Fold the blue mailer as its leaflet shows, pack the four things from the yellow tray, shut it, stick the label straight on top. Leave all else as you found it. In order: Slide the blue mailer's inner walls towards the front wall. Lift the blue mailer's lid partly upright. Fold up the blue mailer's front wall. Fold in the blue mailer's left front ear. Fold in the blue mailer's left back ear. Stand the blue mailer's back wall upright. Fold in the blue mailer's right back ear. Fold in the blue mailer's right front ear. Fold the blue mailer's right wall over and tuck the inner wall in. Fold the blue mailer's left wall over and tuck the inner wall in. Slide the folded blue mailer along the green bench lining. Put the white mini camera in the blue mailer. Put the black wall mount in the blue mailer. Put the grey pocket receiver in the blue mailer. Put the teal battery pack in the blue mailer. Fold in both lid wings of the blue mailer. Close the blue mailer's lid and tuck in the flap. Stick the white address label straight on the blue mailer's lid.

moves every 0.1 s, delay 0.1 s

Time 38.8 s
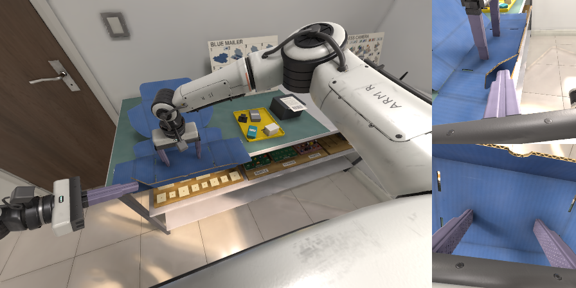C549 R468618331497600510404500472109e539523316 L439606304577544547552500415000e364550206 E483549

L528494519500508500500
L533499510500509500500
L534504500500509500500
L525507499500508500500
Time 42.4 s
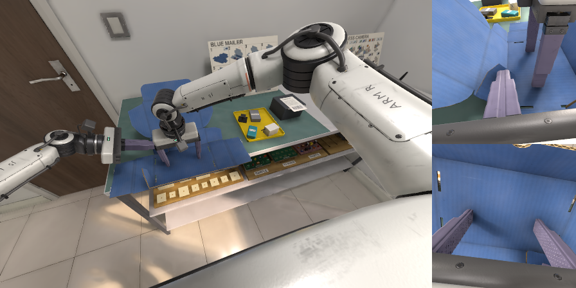C549 R468618331497600510404500472109e539524316 L446607342584543533536500407000e378562247 E483549

L499502501
L499503501
hold
hold
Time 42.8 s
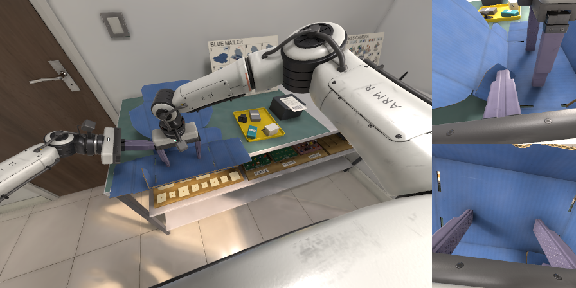C549 R468618331497600510404500472109e539524316 L446607342584544533536500407000e378562247 E483549

R502501495494505502500 L494497496500499500500
R502490494489511504500 L488493490500497500500
R501480495487513506500 L483493486500496500500
R500474497488513507500 L481493484500496500500
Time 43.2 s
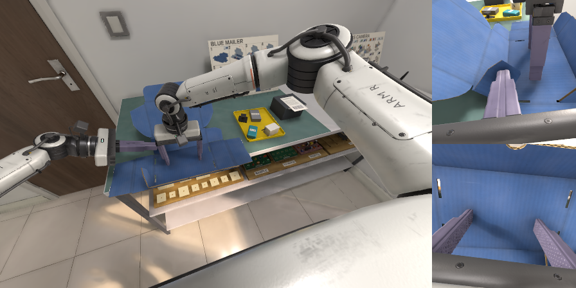C549 R469614329493600498401492485110e544524316 L442605337582544536540500408000e374560240 E483549

R502476499488514506500 L485491488502492498500
R505478500488514505500 L493489492504487495500
R508482501489513505500 L496487493505484494500
R511485503489513506479 L496486493506483494500
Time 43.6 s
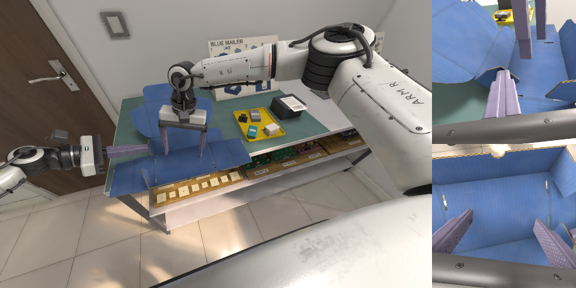C549 R471604329482597483402483508110e553524317 L437600333577537552556502417000e369559226 E483549

R513489504488513506500 L496487494506483494500
R515492505488513505500 L496488494505484494500
R518495507489513505500e528506499 L497488494505484494500
R520497508489513505500e528506498 L498489495505484494500
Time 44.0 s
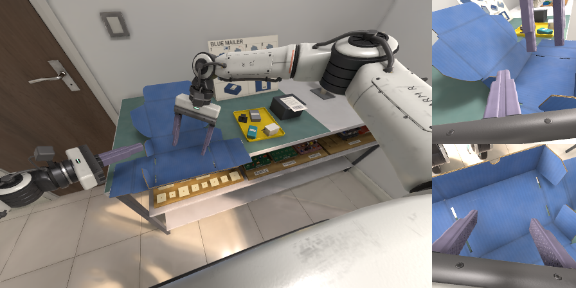C549 R478600332469591472408478531089e565527317 L435594330563526573575502434000e367558213 E483549

R522498509489513505500 L499492495504483495500
R523499510488513506500 L500493496501483497500
R523500510488513506500 L501493497498483499500
R523500510489513505500 L501494498495483500540e497490507
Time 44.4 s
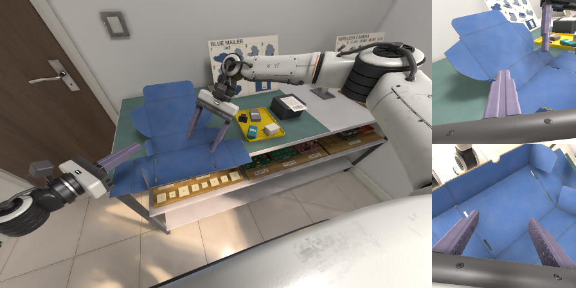C549 R488599336454582465418477553089e578532315 L435591328543522587590499456000e366557208 E483549

R523499510489513505500 L501497498493483500540e499496512
R523499509489513505500 L502499497493483501540
R523500510489513505500 L502499498493483501540
R523499510488513505500 L503500497493483501536
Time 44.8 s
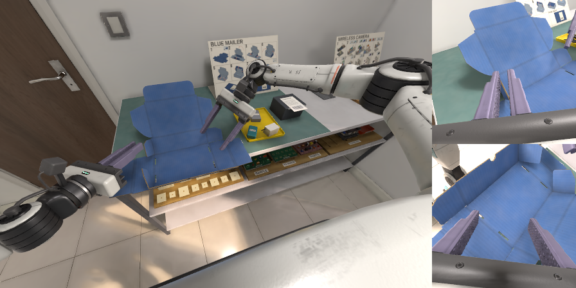C549 R497599339442572463431481570089e587535312 L436590327523530593597497477024e366557213 E483549

R523499509488513506500 L503499498493483501500
R523499509489513506500 L502499498493483501500
R522499510489513505500 L502499498492483501500
R520500511489513505500 L503499498493482501500
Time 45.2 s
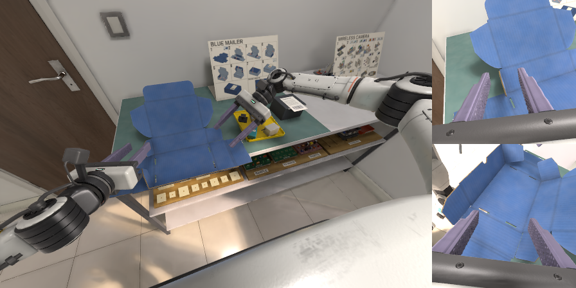C549 R508598344427559465450490586089e598541306 L438589326496542591600497506050e373566232 E483549

R517500511489513505500 L503500498493482501500
R514500512488513505500 L503500497493484501500
R511501513488513506500 L501499498496490501500
R507502515489513506500 L499500499
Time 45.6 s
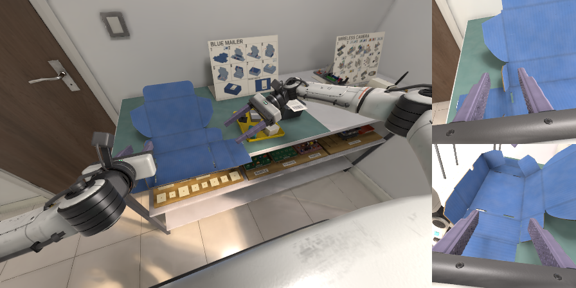C549 R515598349416546471469503595089e602546303 L440589325477550584596500527050e385572248 E483549

R502501517489513505500 L498500500500499500500
R497502519489513505500e496506502 L499500500
R492504521489513505500
R489504522489513505500
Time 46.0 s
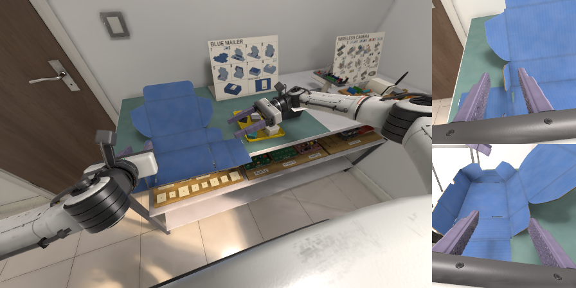C549 R515599357408535482488517598089e601549303 L439589325476550583596500528050e385572248 E483549

R487504521489514506500
R489503520490513505500
R493502513494508503500
hold
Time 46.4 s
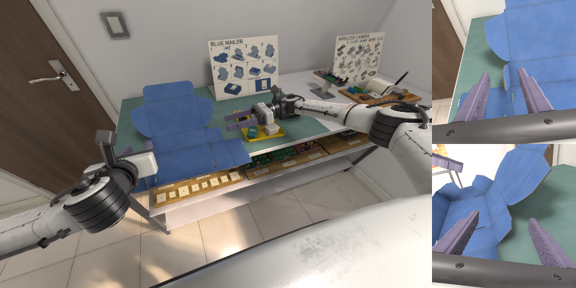C549 R510600365404526494502531595089e598554304 L439589325476550583596500528050e385572248 E483549

hold
hold
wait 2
L500500499
L501499499
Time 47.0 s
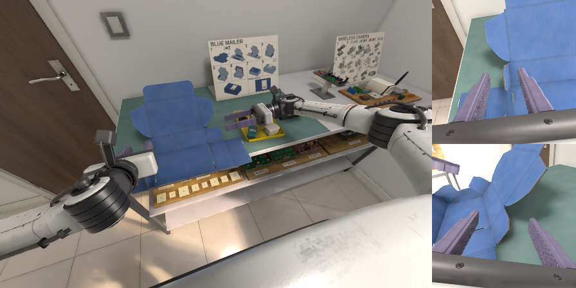C549 R510600365404526495503531595089e598554304 L439589325476550583596500528050e385572248 E483549

hold
hold
hold
R485505493500493500515
R470510486500486500500
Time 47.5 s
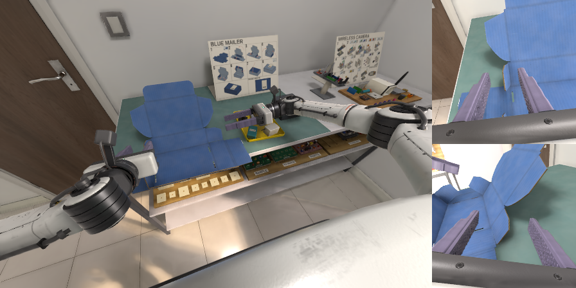C549 R510601365404526494502530595089e595554305 L439588325476550583596500528050e385572249 E483549

R461512483499485500500
R460512483500487500460
R460512483500489500460
R463512485500491499460
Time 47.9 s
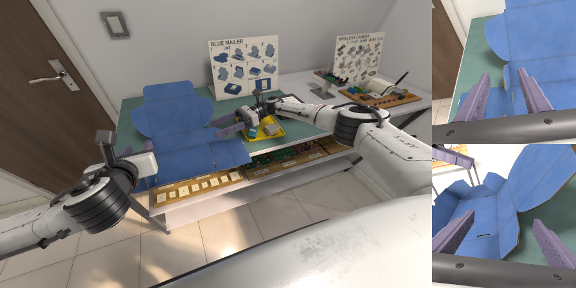C549 R493606358407526473481531593101e576560312 L439588325476550583596500528050e385572249 E483549

R477508491500495500460
R492503497500499500462
R500500500
R501499500500500500460
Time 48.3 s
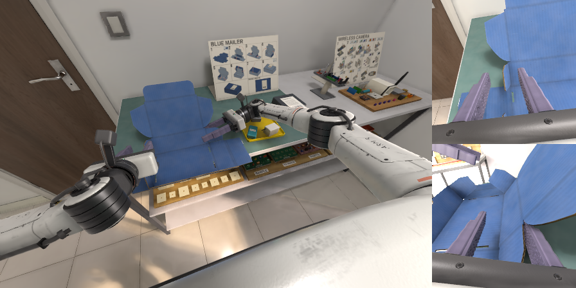C549 R484608355409526467475531592052e570561313 L439588325476550583596500528050e385572249 E483549

R500500501500500500460
hold
R500502500
R501506501502501499500 L500503500
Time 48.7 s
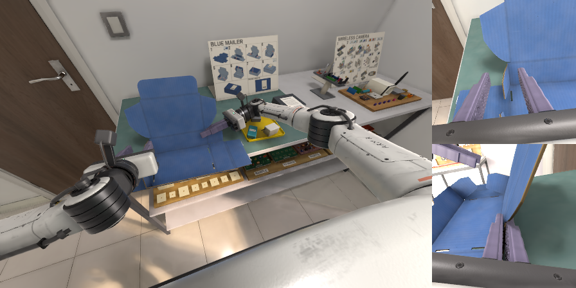C549 R484607355409525466475532591003e570561313 L439588325476549583596500528050e385572249 E483549

R502505500507501501500 L501517496504501501500
R502505498513500503500e519495497 L502532492507502502500
R503505497515500503500 L502539493506502502500
R503505496515500503500 L501539498504501501500e499511485
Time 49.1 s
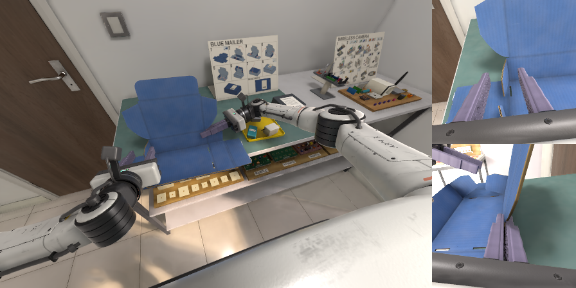C549 R484607354408526470474520595003e577559312 L440598322477543587597500526050e384578242 E483549

R503506497516500504500 L498536507
R503506497515500504500 L496530514
R503507499509500502500 L496518516
L497506515497501499500
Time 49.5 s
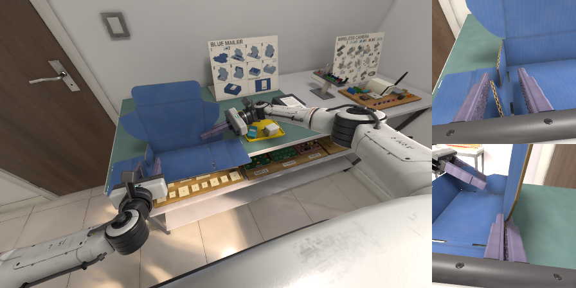C549 R485606352407527475474500597003e584559310 L439612326476541588597500526050e385580240 E483549

L498503515495500499500
R501507501501500500500 L498504515495500499485
L499505515495500499500
L499505514496499499500
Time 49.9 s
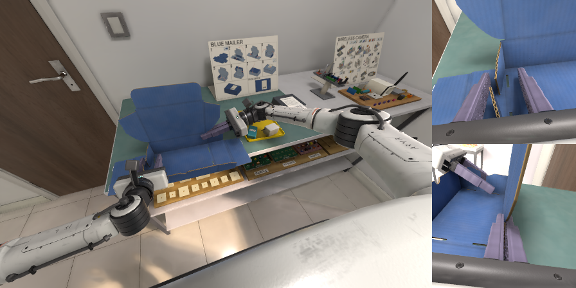C549 R485606352407528476474498597003e584559310 L438613332478547586597500525050e385578243 E483549

L500504509497500499500
L499502504499500500500
hold
L500501501500499500465
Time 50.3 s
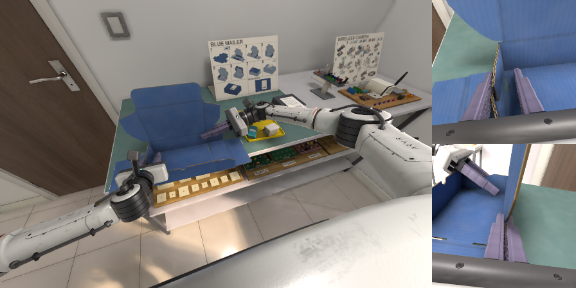C549 R485606353407528477475498597003e585559310 L438614334479550584597500525035e386577244 E483549

hold
L500501502
hold
hold
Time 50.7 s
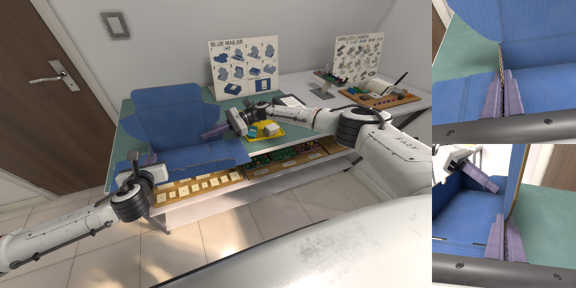C549 R485606353407528477475498597003e585559310 L438614334479550584597500525002e386577244 E483549

hold
R501506499500499500517
hold
hold
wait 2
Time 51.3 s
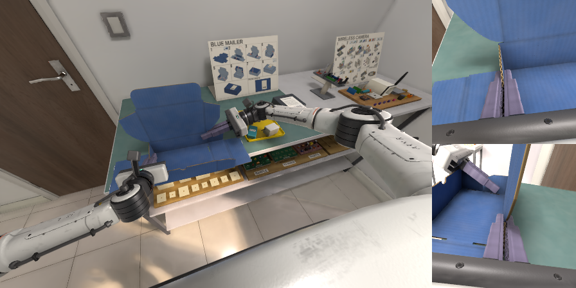C549 R485607352407528476475498597014e585559310 L438614334479550584597500525002e386577244 E483549

hold
R509497502500501501500
R526493507499502500500
R538489511499503500500
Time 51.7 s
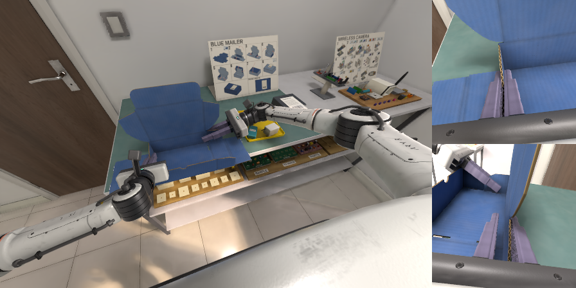C549 R488607353407527477475498597020e588558308 L438614334478550584597500526002e386577244 E483549

R540487513499504500500
R539488512499504500500
R539488512499503500500e516489494
R529494514500505497500
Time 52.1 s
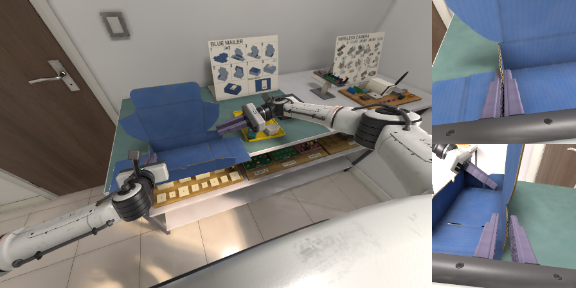C549 R506602358406527482481500598020e596554305 L438614335478550584597500526002e386577244 E483549

R511506517501508492500
R495514517501510489480
R488516516501510489500
R479515508501507492500
